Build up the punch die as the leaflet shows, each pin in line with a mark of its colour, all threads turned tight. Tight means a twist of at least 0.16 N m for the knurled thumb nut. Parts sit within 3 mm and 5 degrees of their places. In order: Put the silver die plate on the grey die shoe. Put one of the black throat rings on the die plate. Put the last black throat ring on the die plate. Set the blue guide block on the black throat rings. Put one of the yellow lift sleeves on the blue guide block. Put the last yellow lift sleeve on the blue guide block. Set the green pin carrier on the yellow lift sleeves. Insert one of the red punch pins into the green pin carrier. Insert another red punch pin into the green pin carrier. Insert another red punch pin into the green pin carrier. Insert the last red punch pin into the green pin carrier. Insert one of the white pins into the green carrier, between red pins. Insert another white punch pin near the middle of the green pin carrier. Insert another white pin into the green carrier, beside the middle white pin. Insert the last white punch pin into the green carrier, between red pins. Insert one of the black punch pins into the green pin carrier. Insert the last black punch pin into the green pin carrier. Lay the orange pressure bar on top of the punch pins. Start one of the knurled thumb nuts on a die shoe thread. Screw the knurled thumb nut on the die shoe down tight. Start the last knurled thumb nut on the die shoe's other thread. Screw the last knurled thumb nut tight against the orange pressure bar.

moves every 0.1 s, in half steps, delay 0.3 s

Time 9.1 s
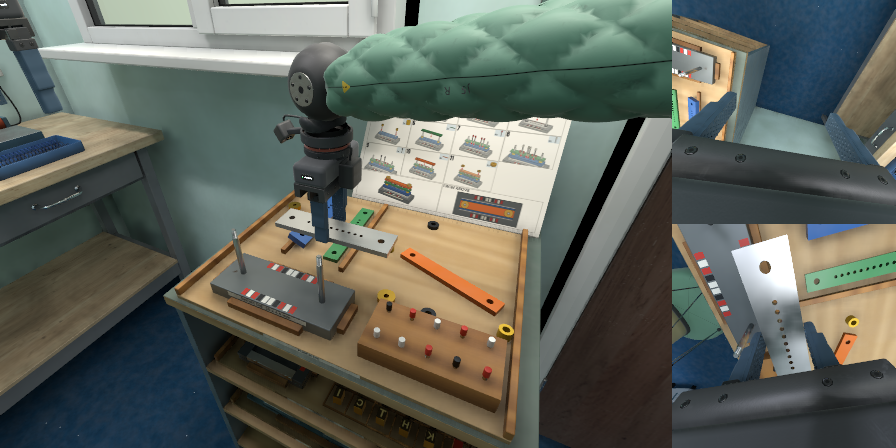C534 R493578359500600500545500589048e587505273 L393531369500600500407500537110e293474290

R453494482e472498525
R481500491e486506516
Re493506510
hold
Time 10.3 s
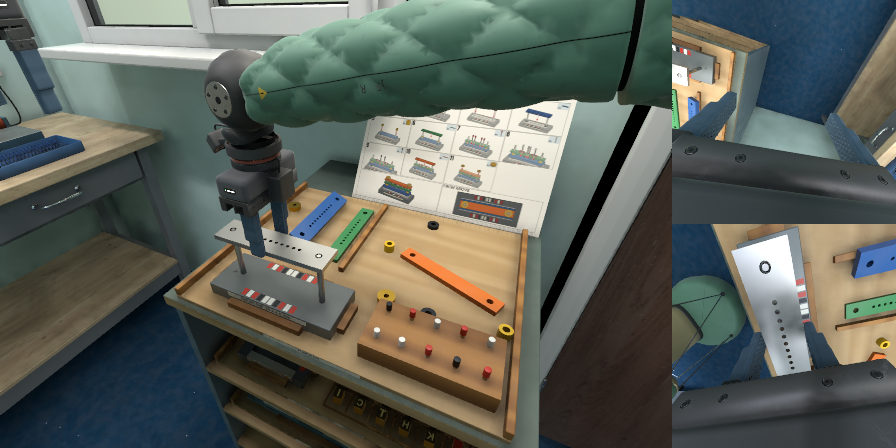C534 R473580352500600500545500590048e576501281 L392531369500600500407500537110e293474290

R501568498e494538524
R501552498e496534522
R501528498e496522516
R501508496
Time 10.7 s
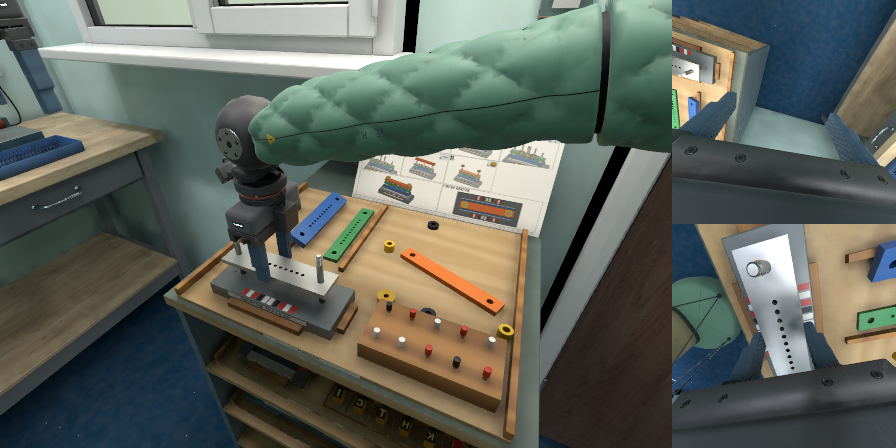C534 R473594352500600499545500589048e576506284 L393531369500600500407500537110e293474290

hold
hold
hold
R501498498500500500512
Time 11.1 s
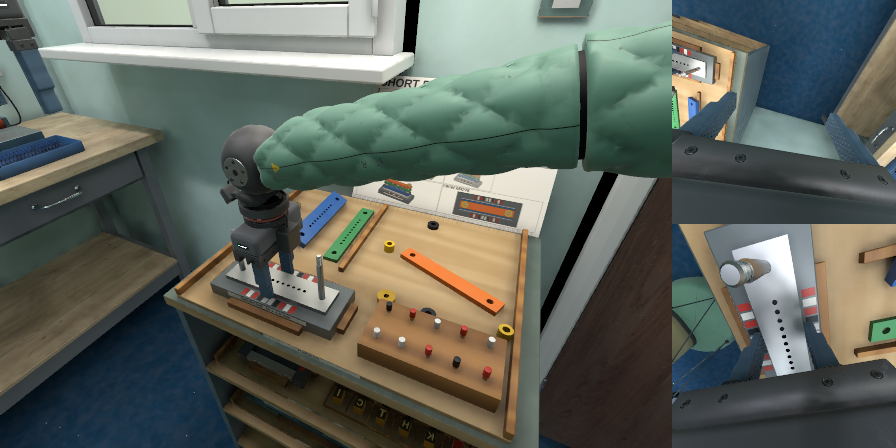C534 R473600352500600500545500589048e576510286 L393531369500600500407500537110e293474290

hold
hold
hold
hold
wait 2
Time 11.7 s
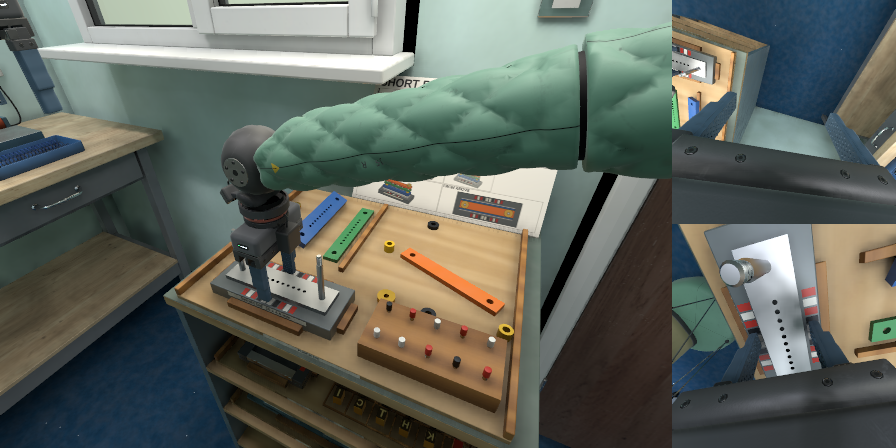C534 R473600352500600500545500589060e576510286 L393531369500600500407500537110e293474290

hold
R501474498502508499500
R503448497502516499500
R509432495500526500500
R519428493500534500500e504466476
R531432491501536502500e512464468
R540438489500536500480
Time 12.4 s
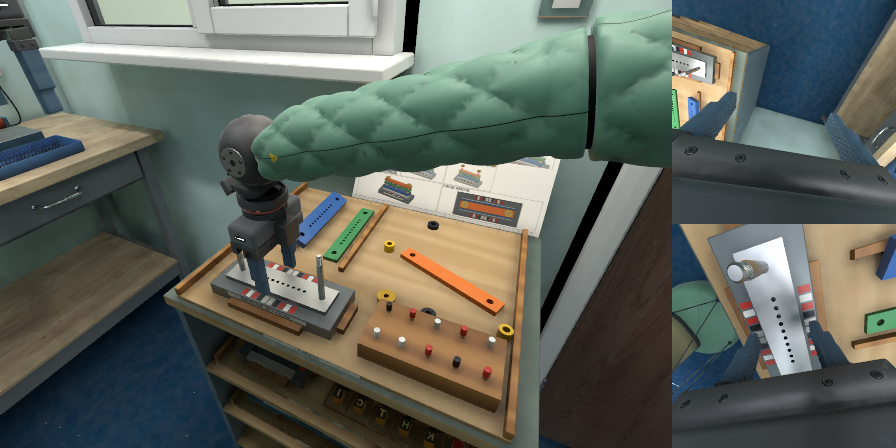C534 R474595352500600500550500587060e576507285 L393531369500600500407500537110e293474290

R552448487500538500500
R560460485500538500500
R570470484500538500500
R572480482500538500500
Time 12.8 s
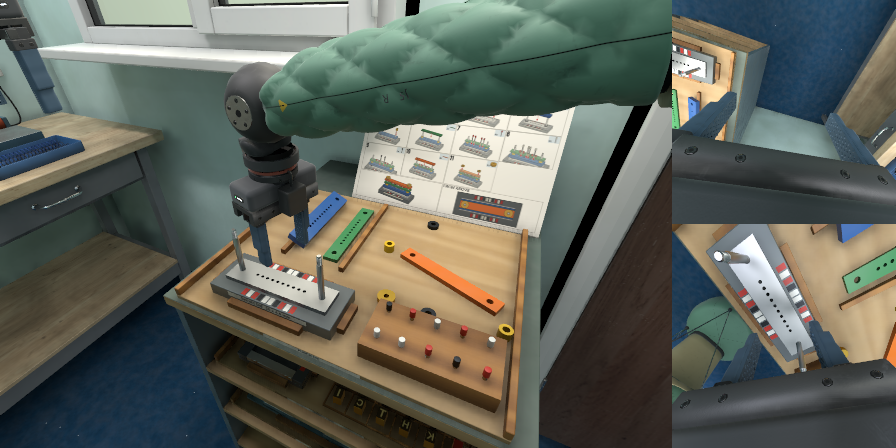C534 R480581351500600500571500570060e579498276 L393531369500600500407500537110e293474290

R572486482500538500500e532496458
R572492482500536500500e532498458
R574498481500538500500e532502458
R574504481500538500500e531508462
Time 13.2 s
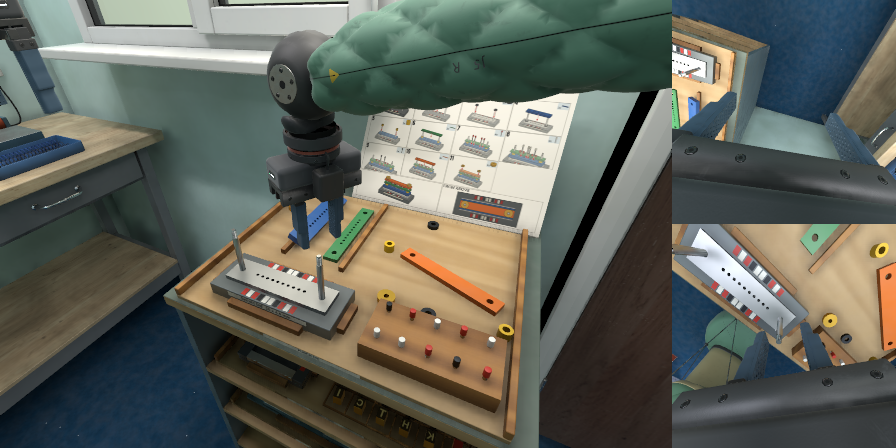C534 R494574348500600501589500546040e588495265 L393531369500600500407500537110e293474290

R574510483500538500500e533512462
R572516484500536500500e528512467
R568524483500538500500
R564534484500538500500
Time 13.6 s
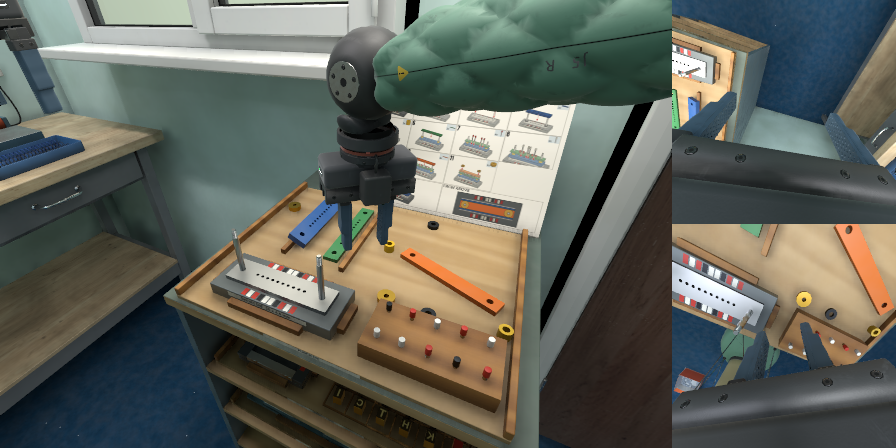C534 R510574344500600501598500519040e596494253 L393531369500600500407500537110e293474290

R556546486499538498500
R546554487499538498500
R533564491500538500500e509522504
R521564494500534500500e503518512
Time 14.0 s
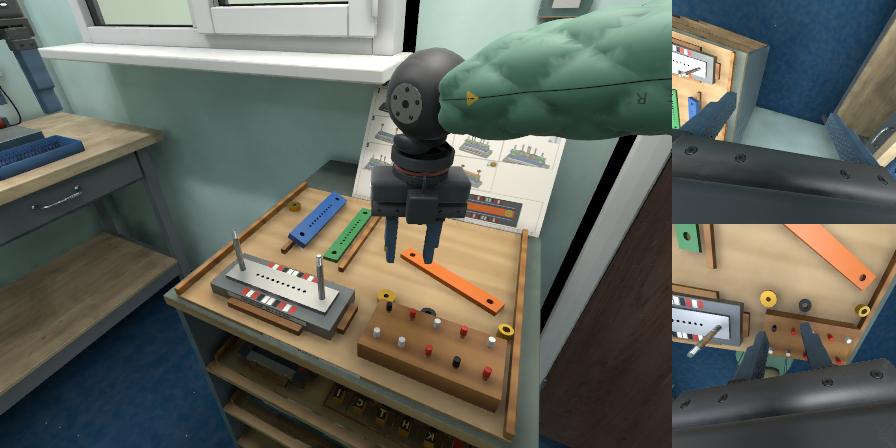C534 R525580341499600501600501490040e603497244 L393531369500600500407500537110e293474290

R512552497500526500500
R503538497500516500500
R501520496500508500500
hold
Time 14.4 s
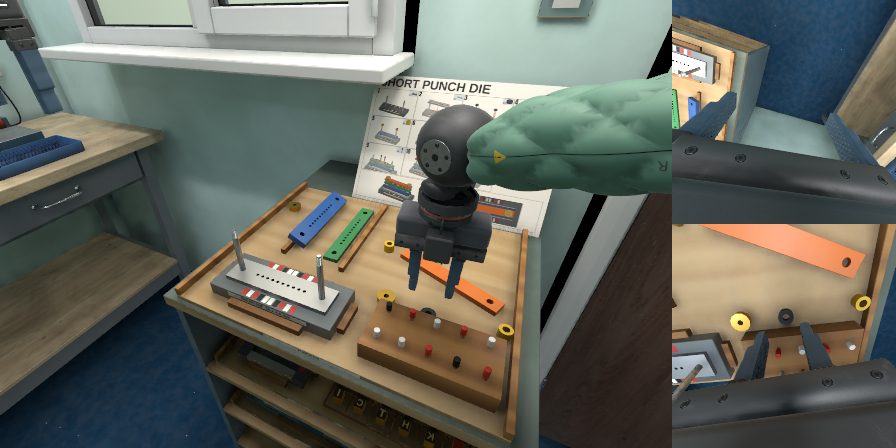C534 R533594340500600500593500463040e605501243 L393531369500600500407500537110e293475290

R501496498
hold
R501500498
R499512498
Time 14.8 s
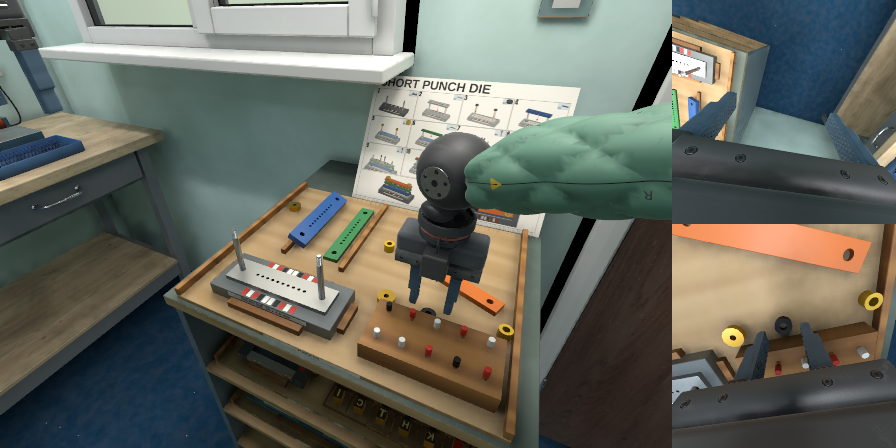C534 R533600339500600500590500456040e606503244 L393531369500600500407500537110e293475290

R500524500
R500526500
R501522498
R501512496
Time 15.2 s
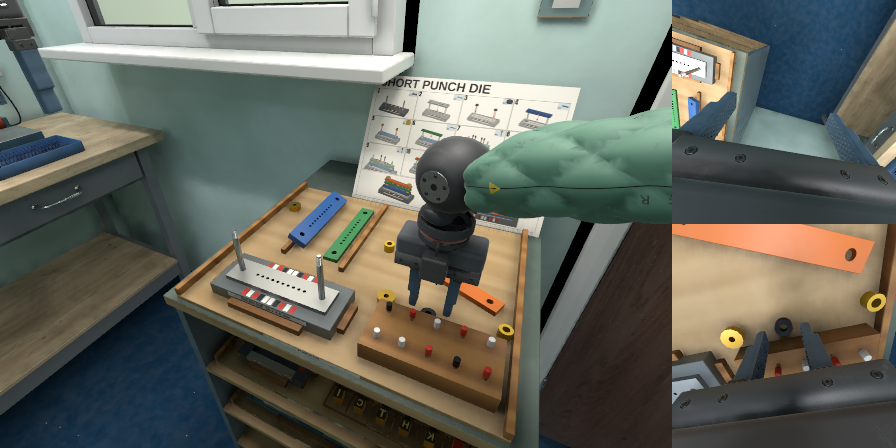C534 R533602339500600500590500456040e606503244 L393531369500600500407500537110e293475290

hold
hold
hold
R502498499500500500473
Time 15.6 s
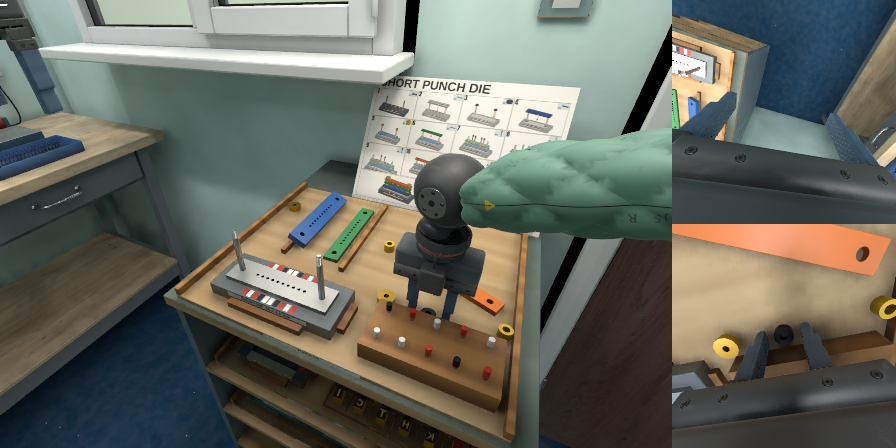C534 R533606339500600500590500456040e606506246 L393531369500600500407500537110e293475290

hold
hold
hold
hold
hold
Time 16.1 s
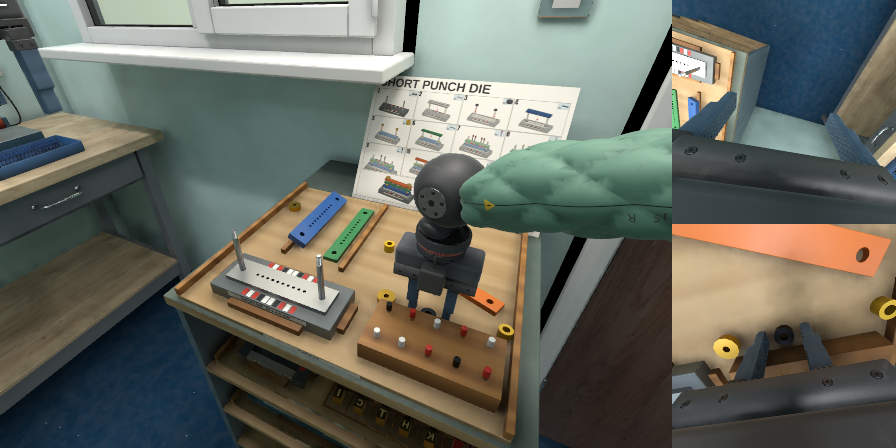C534 R533606340500600500590500456032e606506246 L393531369500600500407500537110e293475290

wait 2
R499478498502494499500e495494504
R499460498502486499500e495488497
R501452496500476500500e499492496
R499454496500466500500e501498498
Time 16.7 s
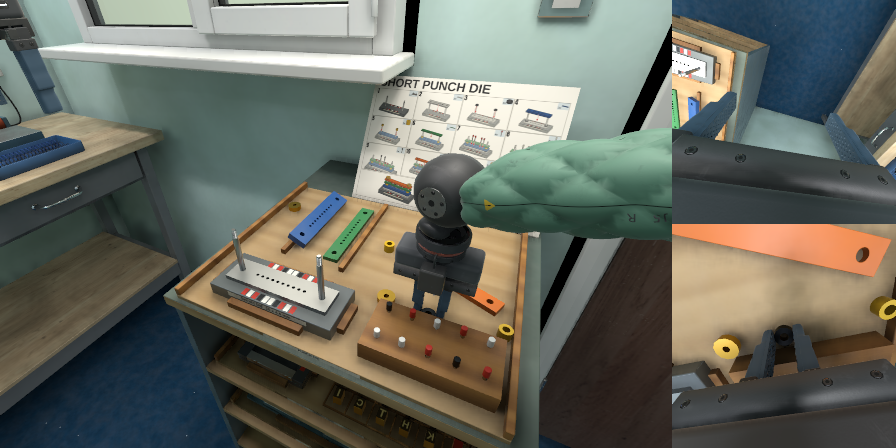C534 R533606340500600500590500456023e606506246 L393531369500600500407500537110e293475290

R489456499500462500500e497498505
R480458502500462500500e491496513
R471462502500464500500e488496518
R466466499500462500500e488498522
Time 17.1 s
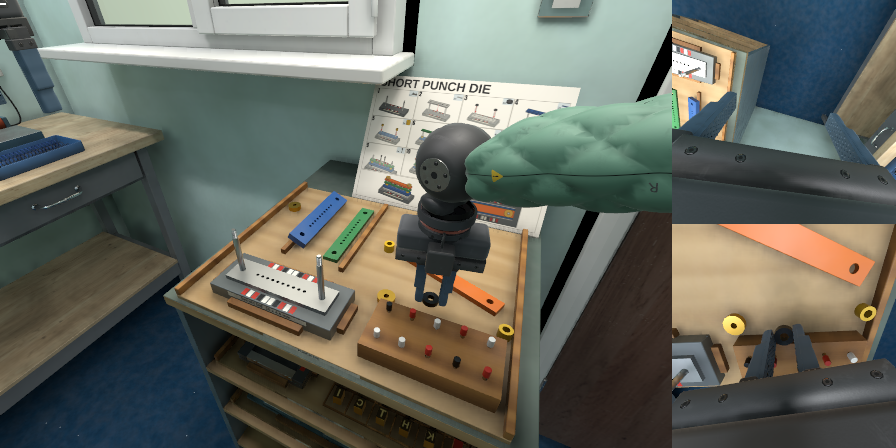C534 R533596339500600500597500476023e606503243 L393531368500600500407500537110e293474290

R465472500500462500500e486498525
R463474500500464500500e485498527
R461476501500464500500e483500530
R461476501501462502500e482500530
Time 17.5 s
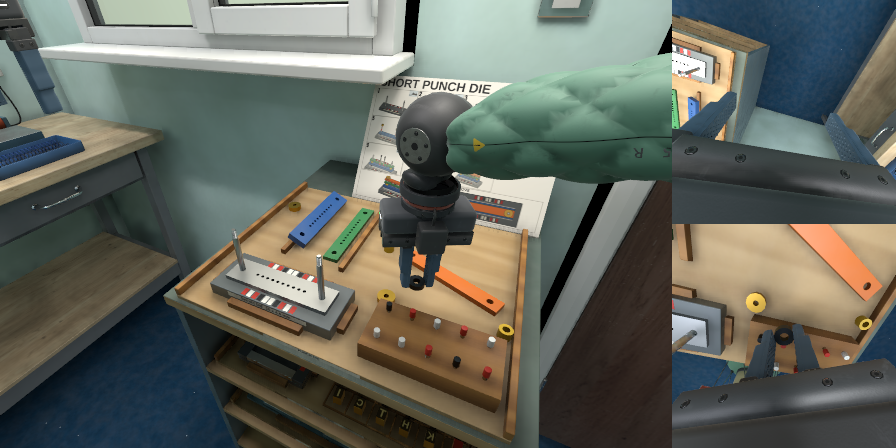C534 R526588340500600500600500505023e604501245 L392531369500600500407500537110e293474290

R459478501501462502500
R459478501500464500500
R461478501500464500500
R461478501500462500500
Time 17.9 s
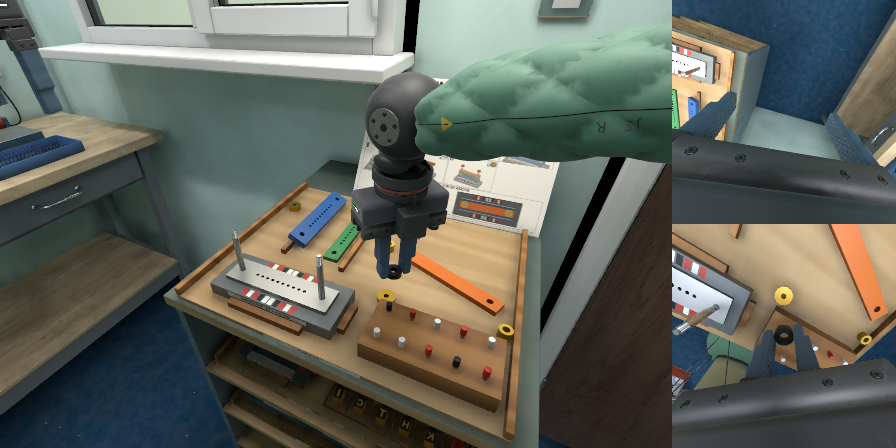C534 R517584341500600500594500533023e601499249 L393531369500600500407500537110e293474290

R461478501500464500500
R459478501500464500500
R459480501501464502500e478500531
R459478501501462502500
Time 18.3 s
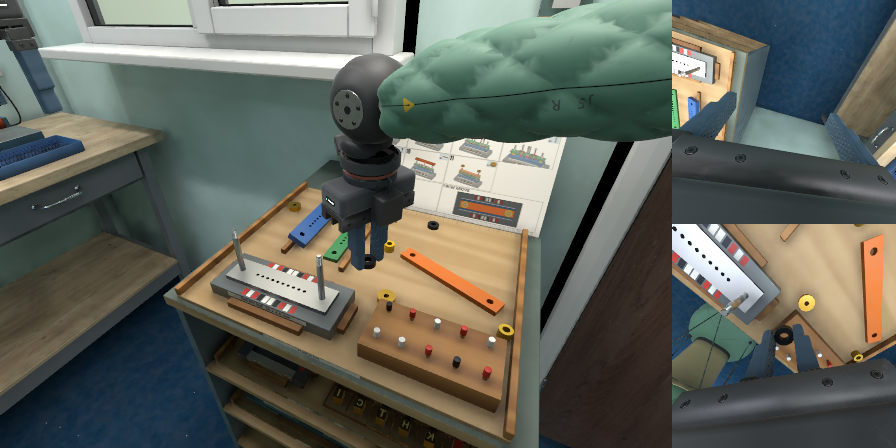C534 R508579342500600500581500558023e598499255 L393531369500600500407500537110e293474290

R461480501500464500500
R461484501500464500500
R467492501500470500500
R479500498500480500500
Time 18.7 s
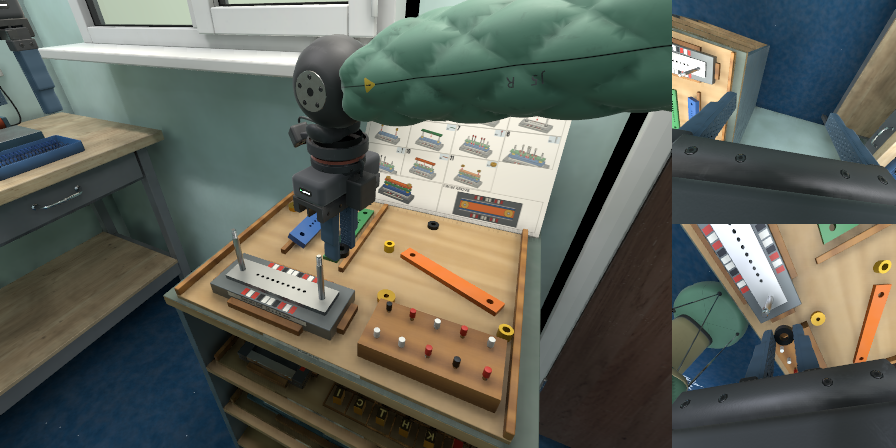C534 R499575342500600500562500579023e593498260 L393531369500600500407500537110e293474290

R491502496500490500500
hold
R501496498
hold
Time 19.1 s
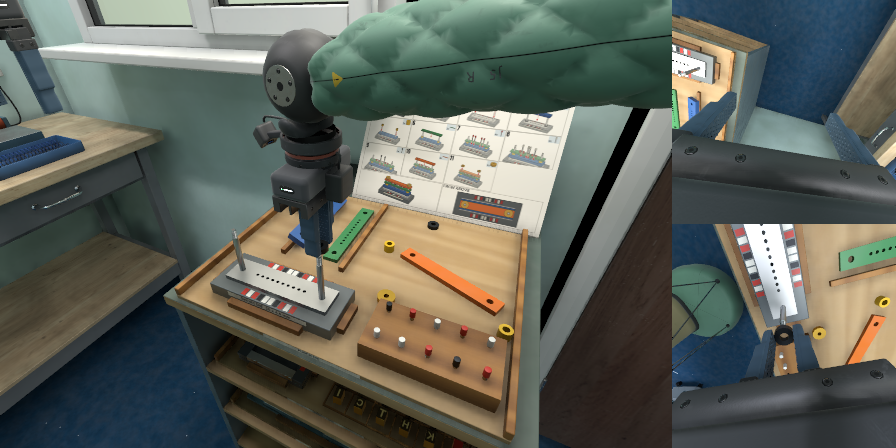C534 R492574343500600500545500589023e590499265 L393531369500600500407500537110e293474290

R499500498
R499510498
R499522498
R499530498e496514516
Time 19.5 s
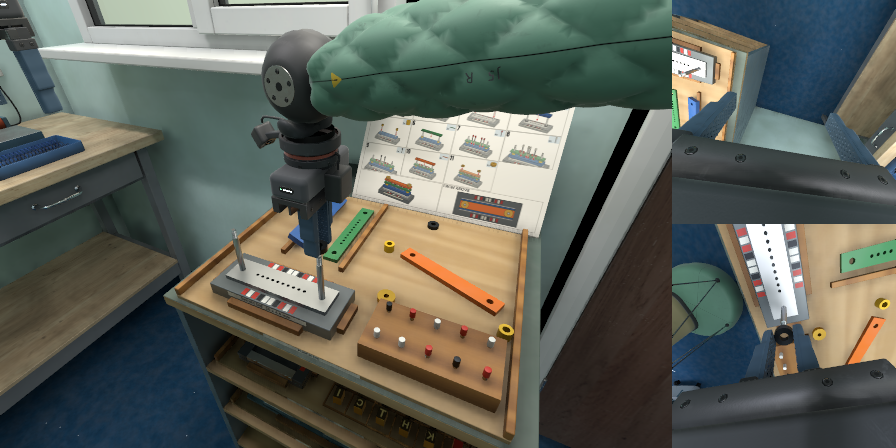C534 R492574343500600500545500589023e590499265 L393531369500600500407500537110e293474290

R501532498e496514516
R501536498e499522517
R501546498e499528519
R501560498e500534523
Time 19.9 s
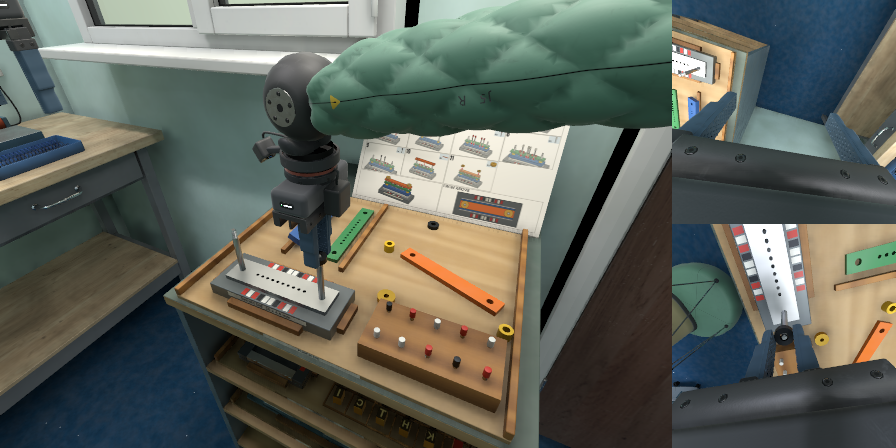C534 R492580343500600500545500589023e590501267 L393531369500600500407500537110e293474290

R499566498e499536525
R499552498
R501528498
R501510498
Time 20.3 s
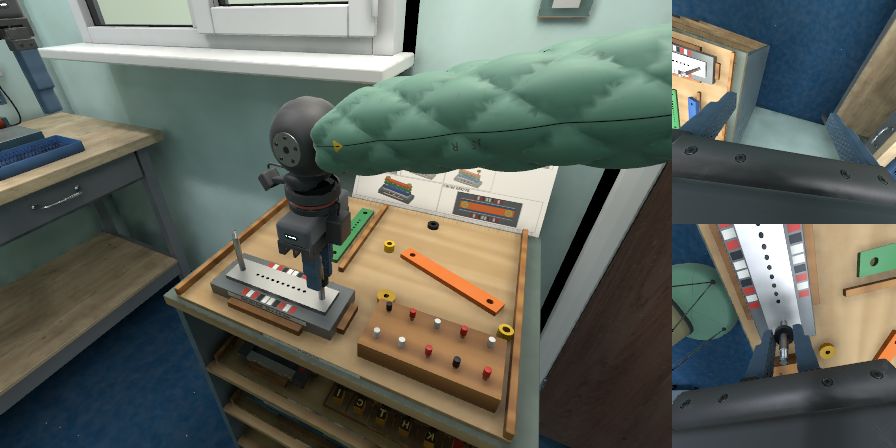C534 R492592343500600500545500589023e590505269 L393531369500600500407500537110e293474290

hold
hold
hold
R499498498500500500513
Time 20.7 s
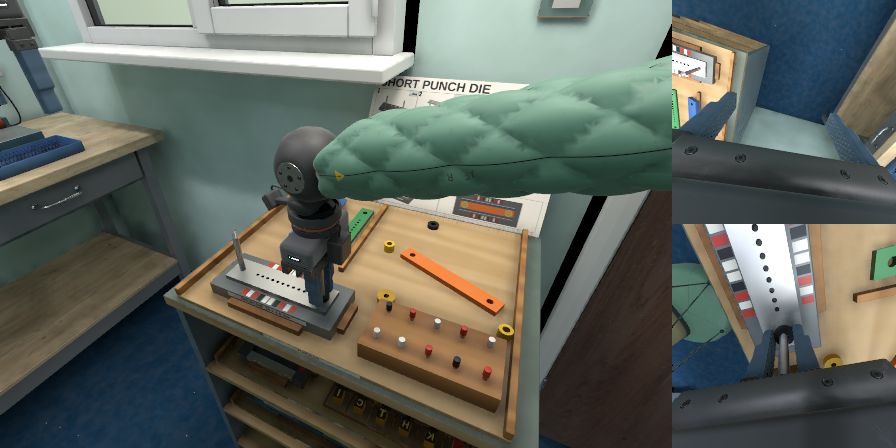C534 R492598343500600500545500589023e590509272 L393531369500600500407500537110e293474290

hold
hold
hold
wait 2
R501468498
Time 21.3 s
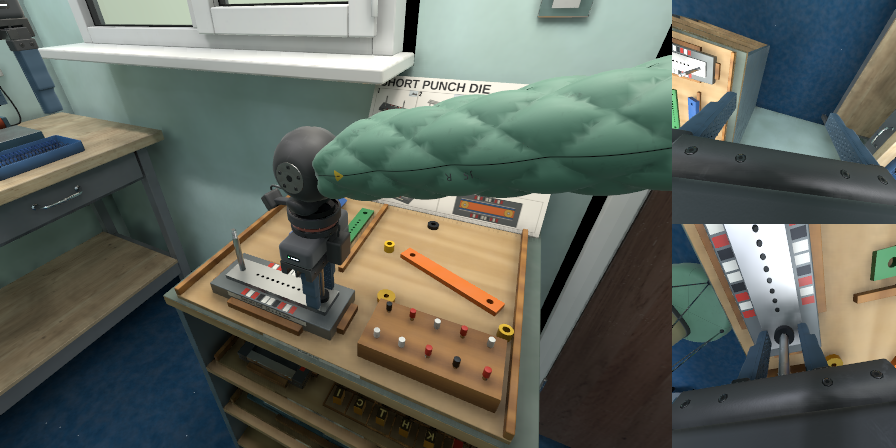C534 R492598343500600500545500589036e590509272 L393531369500600500407500537110e293474290

R501436498
R501408498e494466485
R503396497e495460481
R510392506e495464481
R521408517500500500504e496476487
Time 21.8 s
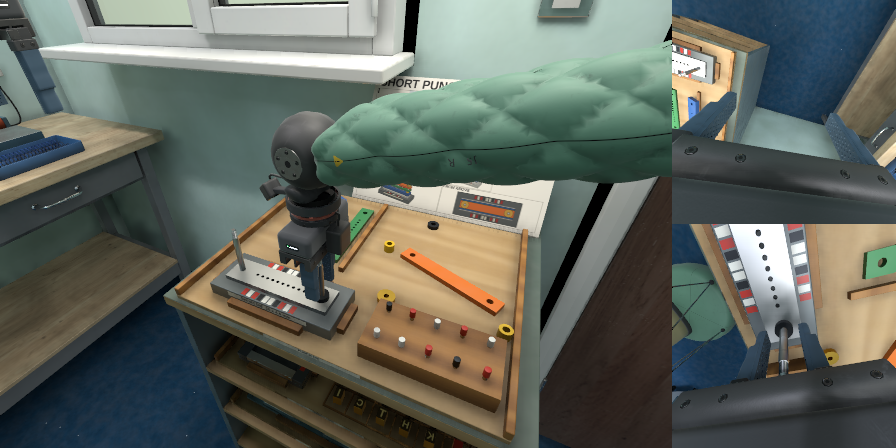C534 R492592343500600500545500589036e590506270 L393531369500600500407500537110e293474290

R540442537e501496496
R560484556e506518507
R571516565e510534514
R574530568e506538521
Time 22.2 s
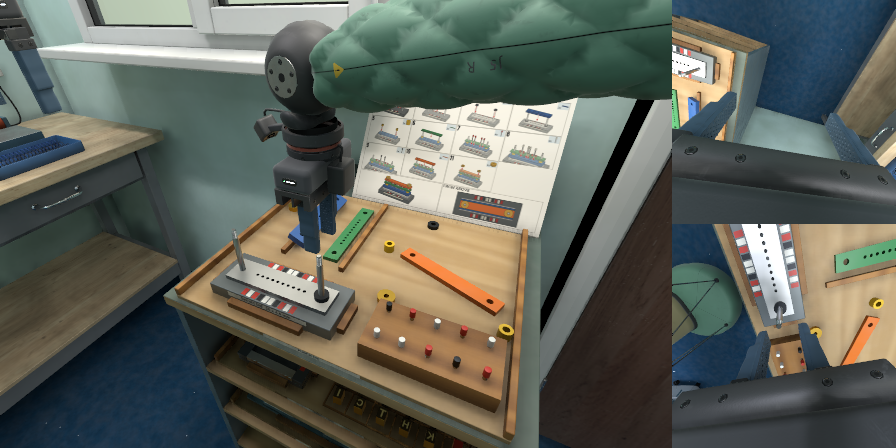C534 R494570345500600500545500589037e590497264 L392531368500600500407500537110e293474290

R574536570e505540524
R571536567e503540524
R571534567e499540527
R574536568e496542530
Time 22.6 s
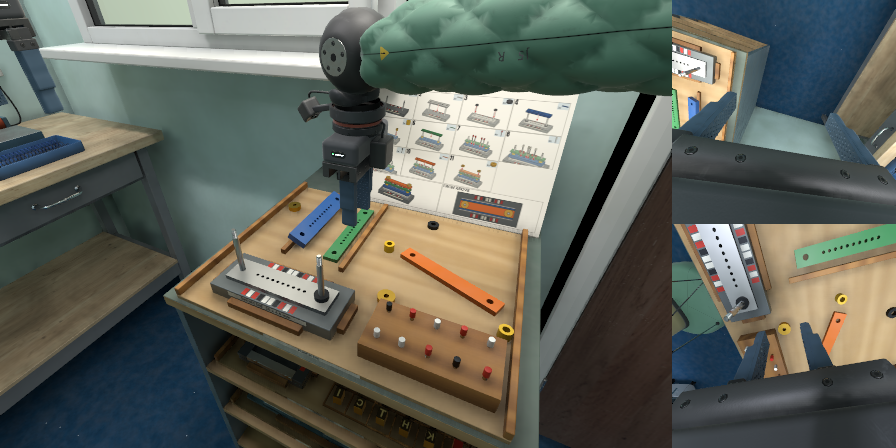C534 R508572359500600500545500589040e592502265 L393531369500600500407500537110e293474290

R574536570e493542533
R574536568e489542534
R574534568e486542537
R574536568e484546540
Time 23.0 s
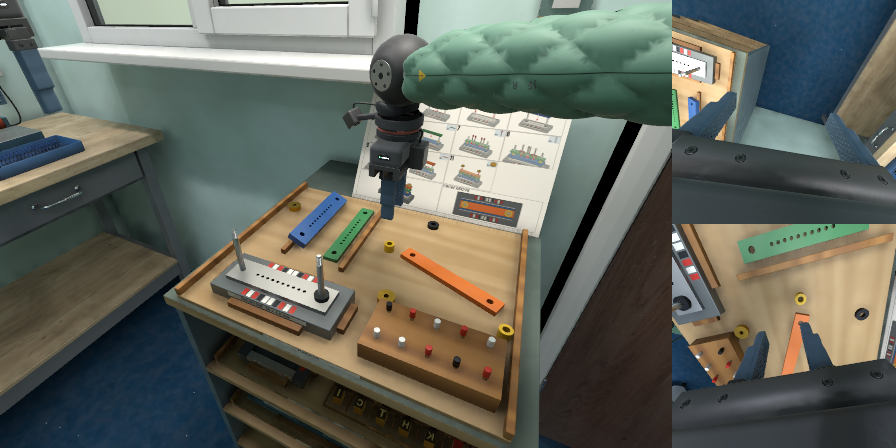C534 R524580375500600499545500589040e593510269 L393531369500600500407500537110e293474290

R569538566e479544543
R563546561e475544544
R540546539
R519540515
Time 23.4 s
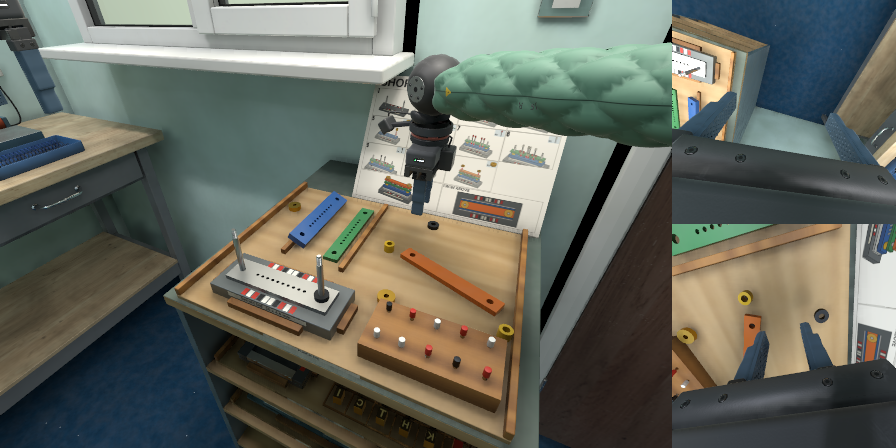C534 R540588391500600499545501590040e591518275 L393531369500600500407500537110e293474290

R504522501
R501504498
hold
hold
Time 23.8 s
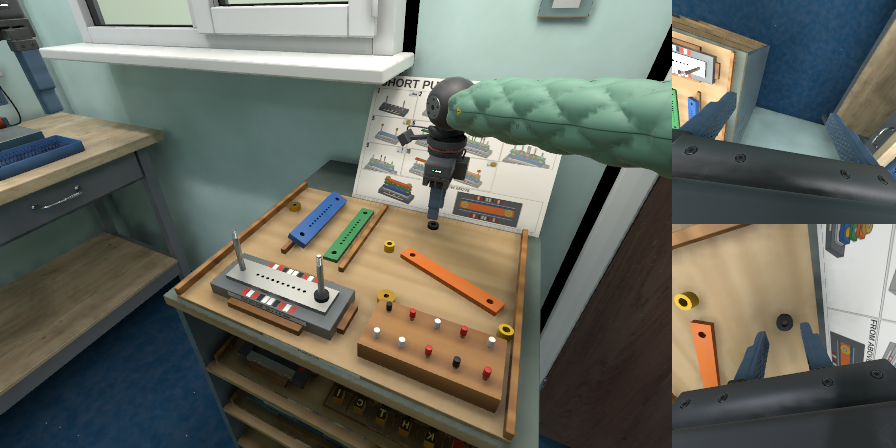C534 R549599400500600499545500589040e589525280 L393531369500600500407500537110e292474290

R499512498
R498526499
R499530498
R499524498
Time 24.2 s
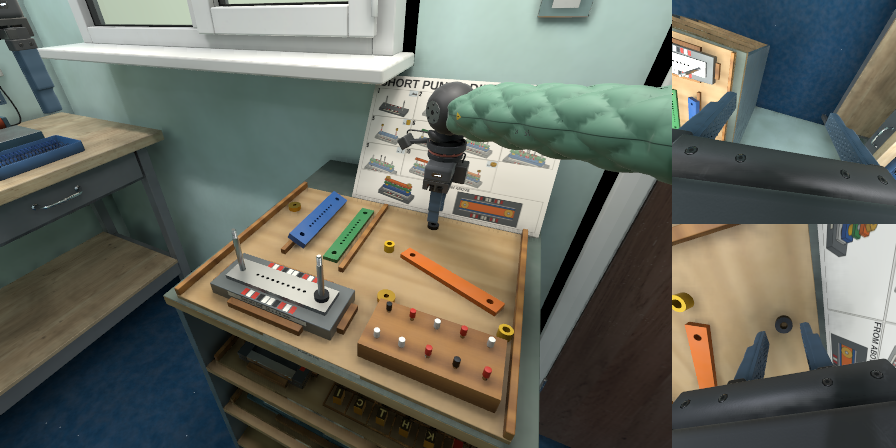C534 R549599400500600500545500590040e589525281 L393531369500600500407500537110e292474290

R501510498
hold
hold
hold
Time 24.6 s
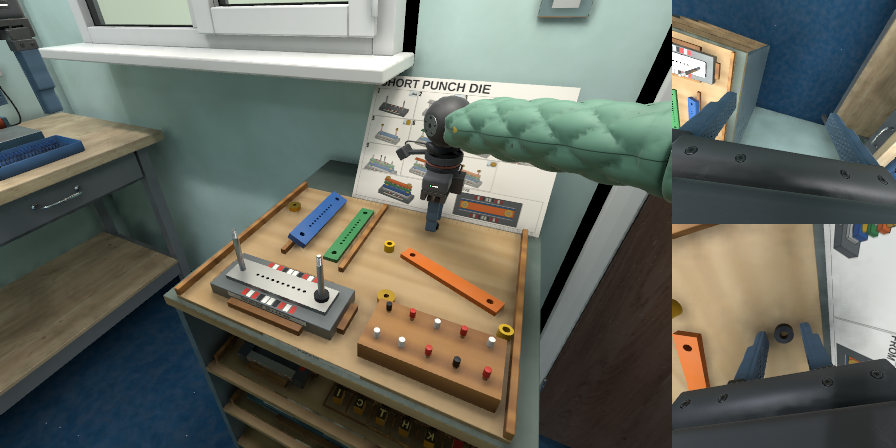C534 R549606400500600500545500589040e589528282 L393531369500600500407500537110e293474290

R501498498501500502473
hold
hold
hold
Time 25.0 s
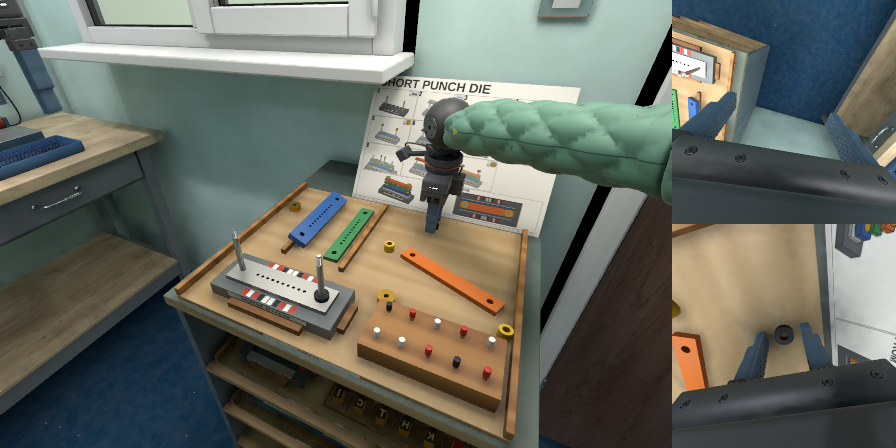C534 R549606400500600500545500590040e589528281 L393531369500600500407500537110e292474290

hold
hold
R492472494
R480448489
R452438476
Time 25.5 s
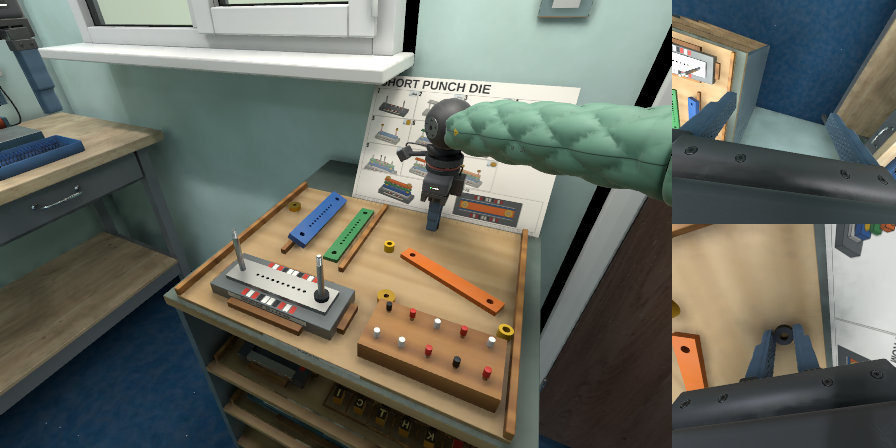C534 R549606400500600500545500590023e589529281 L393531369500600500407500537110e292474290

R425448463
R409456457e479468508
R406466456
R404468456
